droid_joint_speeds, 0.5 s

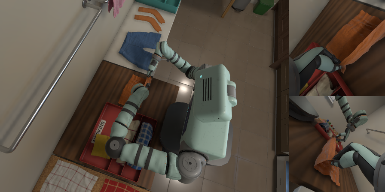R joints 10 31 21 118 133 -117 -21, 379 -261 72, 16 37 -91, 14 91 40, 0, tips 13 34 105, 17 40 105, 5 37 105. L joints 93 27 -78 106 108 -105 132, 381 -52 74, -47 0 -89, -89 0 47, 0, tips 10 -37 104, 18 -39 104, 2 -39 106. Torso joints 201. Base. Camera 315 278 1024, 4 -38 -92, -95 -31 8

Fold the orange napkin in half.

[0.14, -0.01, -0.05, -0.18, -0.02, -0.04, 0.00, 1.00, 0.000, 0.000, 0.000, 0.000, 0.000, 0.000, 0.000, 0.000, 0.000, -0.06, -0.03, 0.08, -0.33, 0.15, 0.02, -0.35, 0.99, 0.000, 0.000, 0.000, 0.000, 0.000, 0.000, 0.000, 0.000, 0.000, 0.001, 0.000, 0.000, 0.000]
